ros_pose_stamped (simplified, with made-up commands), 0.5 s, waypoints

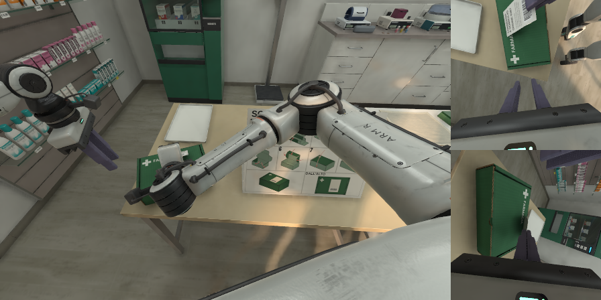R 511 29 951, 82 3 -57, 57 2 82, 0. L 548 220 956, 0 -13 -99, -100 -3 1, 31. Base. Head -17 48. Camera 145 -23 1358, 64 -19 -74, -29 -96 0
right_pose: {position: {x: 0.5114, y: 0.0290, z: 0.9511}, orientation: {x: 0.618, y: 0.636, z: 0.333, w: 0.322}}
right_gripper: {position: 0.0000}
left_pose: {position: {x: 0.5485, y: 0.2201, z: 0.9556}, orientation: {x: 0.715, y: -0.696, z: 0.044, w: 0.047}}
left_gripper: {position: 0.0309}
base: {forward: 0.0000, left: 0.0000, turn_left: 0.000}
head: {pan: -0.295, tilt: 0.838}

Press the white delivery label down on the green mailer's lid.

right_pose: {position: {x: 0.4966, y: 0.0286, z: 0.9182}, orientation: {x: 0.618, y: 0.636, z: 0.333, w: 0.321}}
left_pose: {position: {x: 0.5594, y: 0.1556, z: 0.9441}, orientation: {x: 0.716, y: -0.697, z: 0.037, w: 0.036}}
head: {pan: -0.293, tilt: 0.836}
